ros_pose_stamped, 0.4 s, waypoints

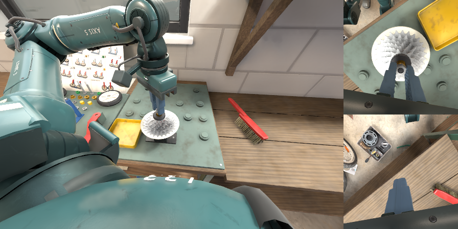R 361 -268 195, 0 0 -100, 0 100 0, 0. L 292 221 158, 0 0 -100, 29 96 0, 16. Base. Head 33 45. Camera 97 45 392, 59 39 -71, 55 -84 0
right_pose: {position: {x: 0.3607, y: -0.2676, z: 0.1948}, orientation: {x: -0.002, y: 1.000, z: 0.000, w: 0.000}}
right_gripper: {position: 0.0000}
left_pose: {position: {x: 0.2924, y: 0.2212, z: 0.1585}, orientation: {x: 0.147, y: 0.989, z: 0.002, w: 0.001}}
left_gripper: {position: 0.0163}
base: {forward: 0.0000, left: 0.0000, turn_left: 0.000}
head: {pan: 0.580, tilt: 0.786}

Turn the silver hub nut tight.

right_pose: {position: {x: 0.3606, y: -0.2677, z: 0.1944}, orientation: {x: -0.002, y: 1.000, z: 0.000, w: 0.000}}
left_pose: {position: {x: 0.2925, y: 0.2212, z: 0.1587}, orientation: {x: 0.356, y: 0.934, z: 0.002, w: 0.000}}
left_gripper: {position: 0.0273}
base: {forward: -0.0001, left: 0.0000, turn_left: 0.000}
head: {pan: 0.577, tilt: 0.786}
